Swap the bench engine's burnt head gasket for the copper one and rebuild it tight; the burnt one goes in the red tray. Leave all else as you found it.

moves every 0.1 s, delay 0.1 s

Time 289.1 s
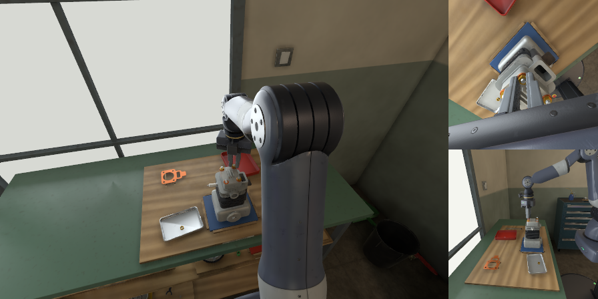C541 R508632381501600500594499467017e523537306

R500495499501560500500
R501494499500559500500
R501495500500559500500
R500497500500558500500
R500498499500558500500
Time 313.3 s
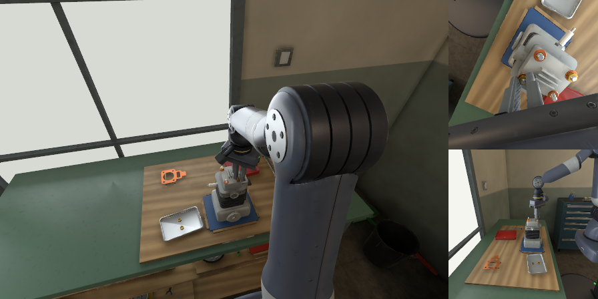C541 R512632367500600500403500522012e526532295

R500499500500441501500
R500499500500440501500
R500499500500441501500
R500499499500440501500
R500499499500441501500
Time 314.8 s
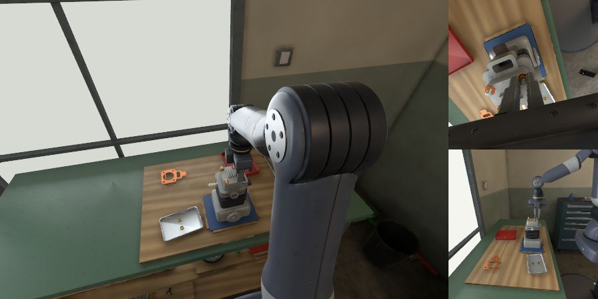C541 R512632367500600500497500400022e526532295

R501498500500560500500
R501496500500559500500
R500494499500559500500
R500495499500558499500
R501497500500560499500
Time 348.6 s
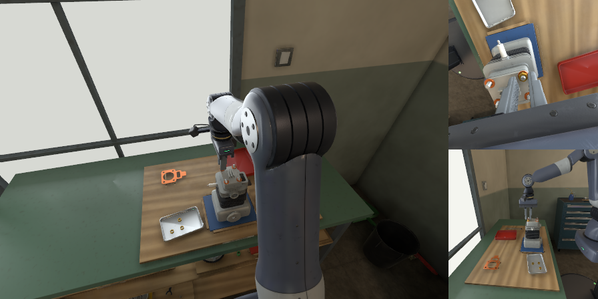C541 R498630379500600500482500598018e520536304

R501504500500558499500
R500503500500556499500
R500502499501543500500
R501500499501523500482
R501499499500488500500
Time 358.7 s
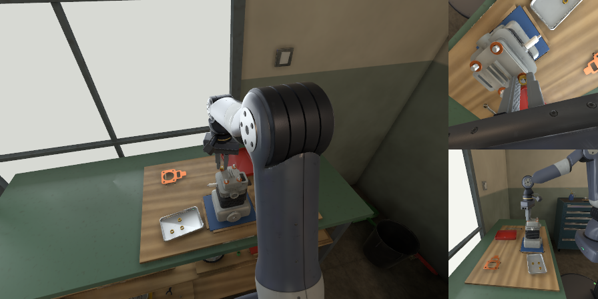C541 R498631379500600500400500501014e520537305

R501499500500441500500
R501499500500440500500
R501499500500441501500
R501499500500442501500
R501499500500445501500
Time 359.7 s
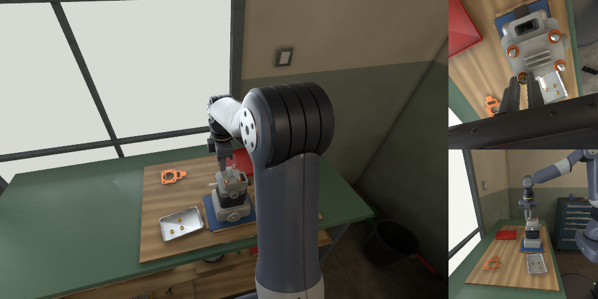C541 R498631379500600500522500402014e520537305

R501499499500525500510
R501499499500550500504
R501498500500559500500
R500498500500558499500
R500496499500560499500
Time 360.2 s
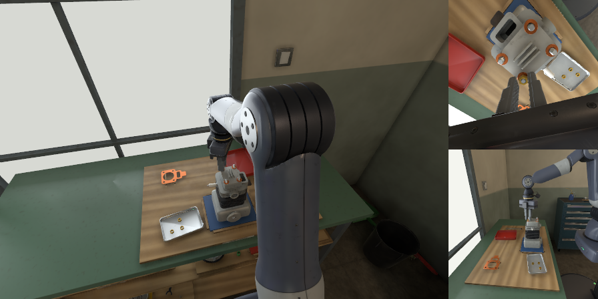C541 R498631379500600500454500411018e520537305

R500494499500560500500
R501494500500559500500
R501497500500558500500
R501499499500558500500
R501499499501559499500
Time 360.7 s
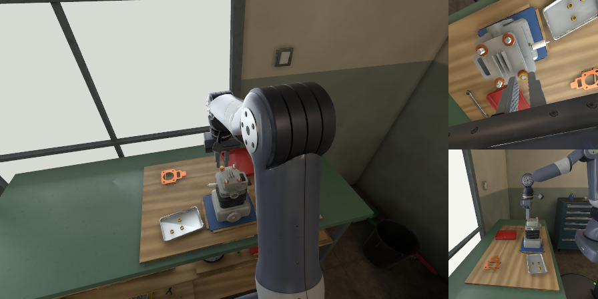C541 R498629379500600500400500492018e520536305

R501499499501559499500
R500499499500559500500
R501500499500559500500
R501501499500558500500
R500503499501559500500
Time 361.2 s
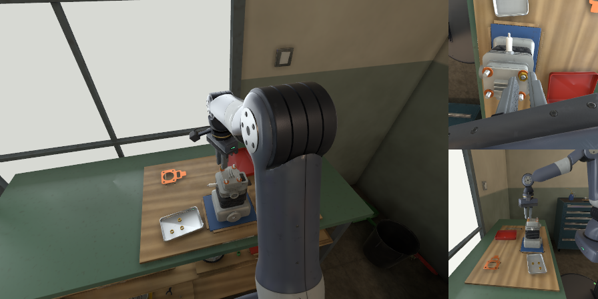C541 R498629379500600500450500587018e520536304

R500504500501559499500
R501504500500558499500
R501503500500557500500
R501502499501543500500
R501501499501522500482
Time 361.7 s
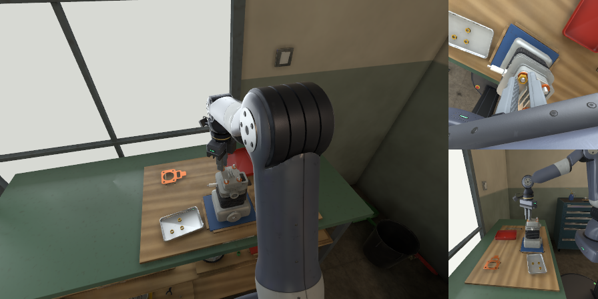C541 R498631379500600500561500579018e520537305

R500499499500488500500
R501499500500457500500
R501499500500444501500
R501499500500442501500
R501499500500441500500
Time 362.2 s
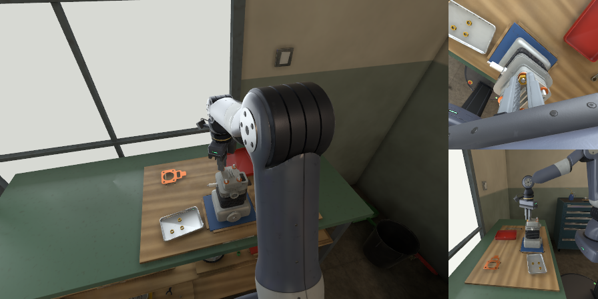C541 R498631379500600500523500597014e520537305

R501499500500442500500
R501499499499442500500
R501499499499442500500
R501499500500442501500
R501499500500442501500
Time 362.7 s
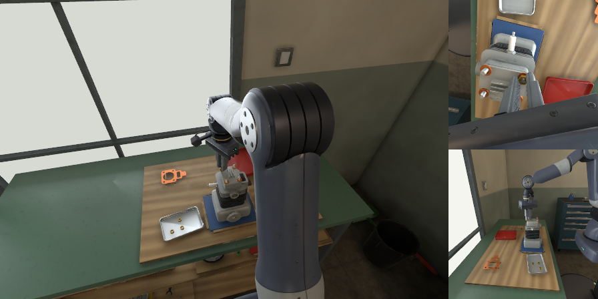C541 R498631379500600500423500564013e520537305

R501499500500441500500
R501499500500441500500
R501499500500441500500
R501499499500442500500
R501499499500441501500
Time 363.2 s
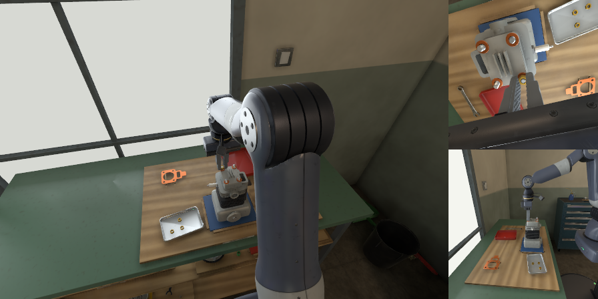C541 R498631379500600500409500460012e520537305

R501499499500441501500
R501499500500441500500
R501499499500442500500
R501499499500442500500
R501499499499441500500
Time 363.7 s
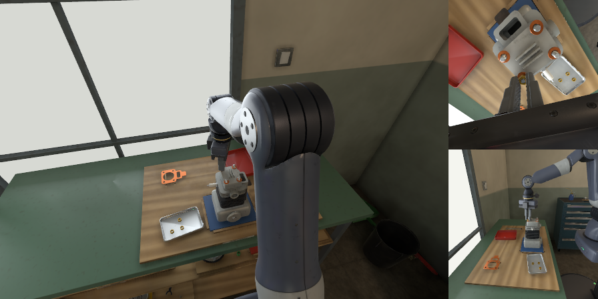C541 R498631379500600500496500400012e520537305

R501499499499442500500
R501499499500441501500
R501499499500442501500
R501499499500445500500
R501499499500458500500
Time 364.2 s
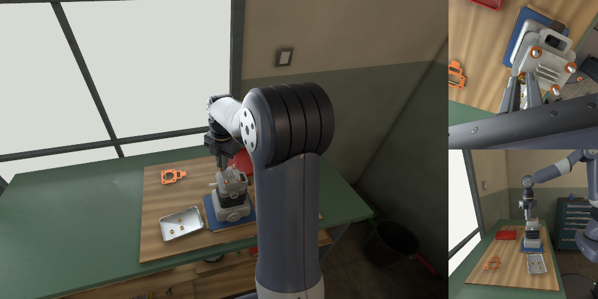C541 R498631379500600500592500462012e520537305

R501499499500474500500
R501497499500487500500
R501496499
hold
hold
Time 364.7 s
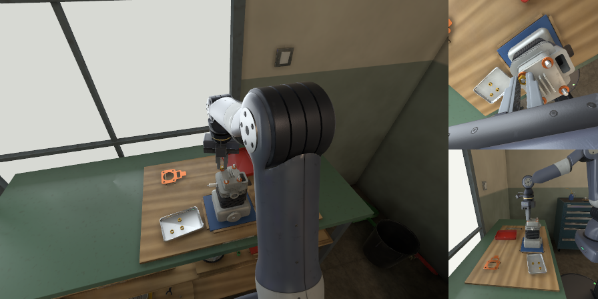C541 R498631378500600500600500496012e520536305

R501493499500522500510
R501490499500544500506
R501491499500550500500
R501498499500551500500
R501501499500552499500
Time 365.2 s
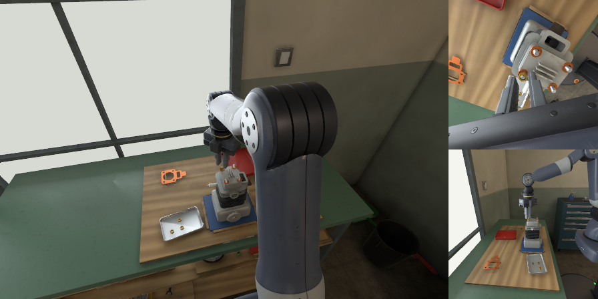C541 R498628379500600500579500439018e520536304

R500501499500551499500
R500502499500551500500
R501503499500551500500
R501504500500550500500
R500505500500548500500
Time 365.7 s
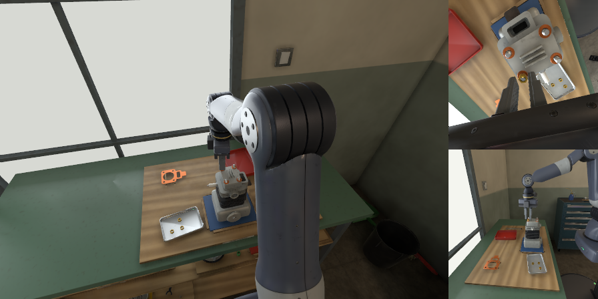C541 R498630379500600500494500400018e520536304

R501504499500538500500
R501501499500521500482
R500499499500491500500
R500499500500463500500
R501499500500450500500
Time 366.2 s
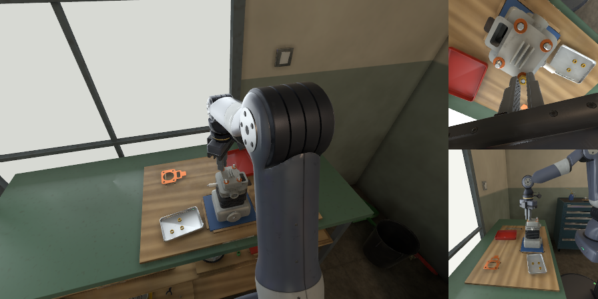C541 R498631379500600500466500406013e520537305

R501499500500449501500
R500499499500450501500
R501499499500448500500
R501499499500449500500
R501500499500448501500
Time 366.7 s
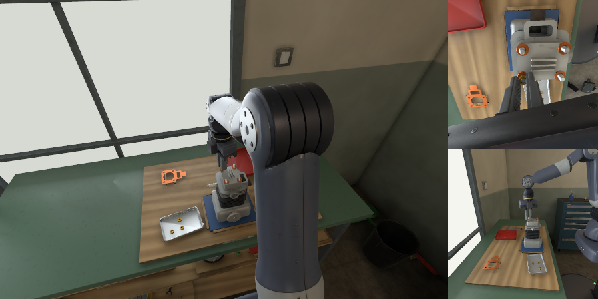C541 R498631379500600500566500425012e520537305

R501500500500449501500
R501499500500452500500
R500499499500462500500
R500499499500475500500
R501498499500487500500
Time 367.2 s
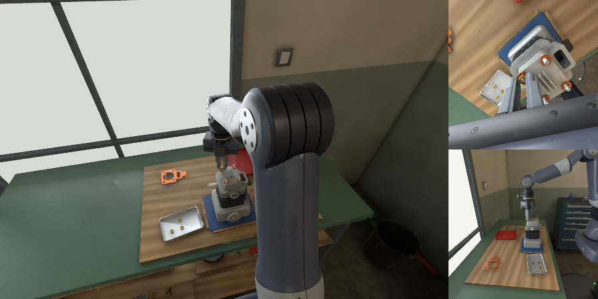C541 R498631379500600500600500492012e520537305

R501496499
hold
hold
hold
R501493500
R499486499500502500500
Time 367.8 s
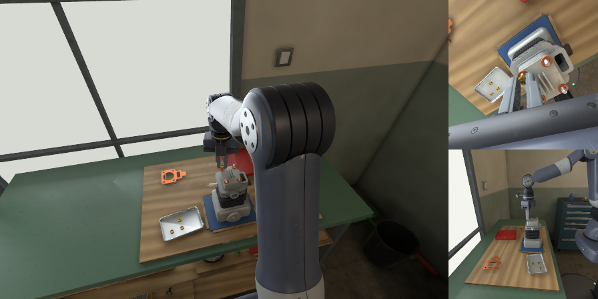C541 R498630379500600500600500495012e520536305

R493483495500513500500
R484486491500526500500
R471494486500536500500
R459505481500543500500
R457520479500547500500
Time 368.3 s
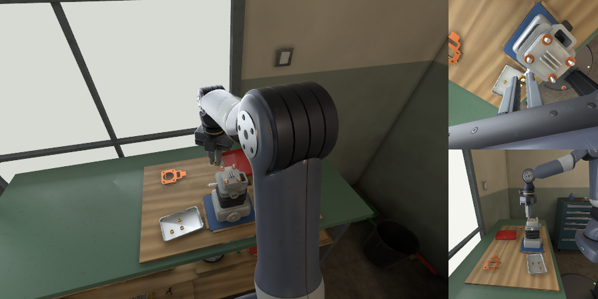C541 R490624375500600500592500461012e518535301

R458531479500550500500
R461539481500551500500
R464542482501551500500
R466542483501550500500
R466543482500550500500
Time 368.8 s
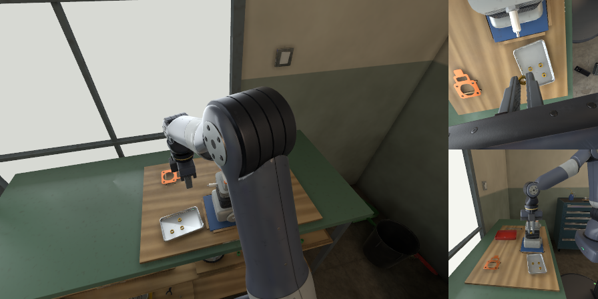C541 R468641364501600500524500403012e507539303

R468544483500550500500
R470547485501552501500
R477547489501550501500
R485547492500547500500
R492540495500538500500
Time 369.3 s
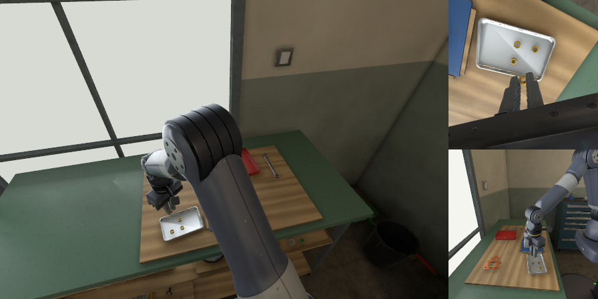C541 R450669356500600500429500430012e489552312

R497532497501529501500
R500520499501516501500
R502511500
R502504500
hold
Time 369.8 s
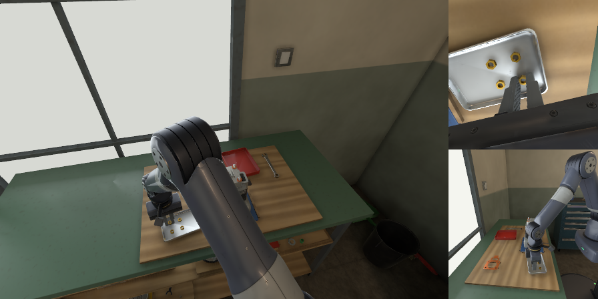C541 R448683355500600500409500459012e485558316

hold
R501499499500500500510
R501499499500500500507
hold
hold
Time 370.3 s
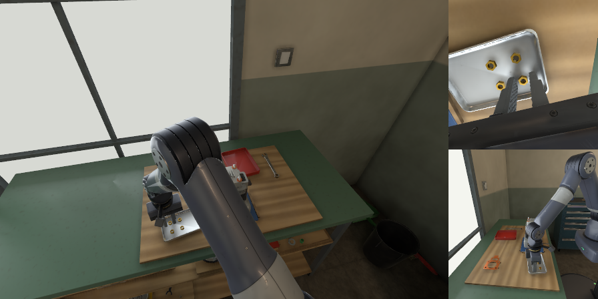C541 R449683355500600500409500459020e485558316

R501496500
R501489500
R502479500500505500500
R503469500500513500500
R508459502500521500540
